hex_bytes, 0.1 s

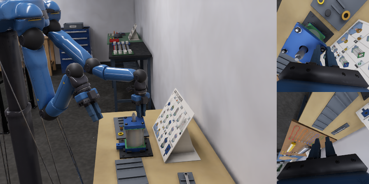R -195 511 1177, 41 86 -31, 59 1 81, 19. L -7 655 1534, 0 100 0, 81 0 59, 19. Base. Camera 843, -1 32 95, 100 3 0

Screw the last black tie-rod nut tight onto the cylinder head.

800800800800800800CC6800800800800801570CBE800800800
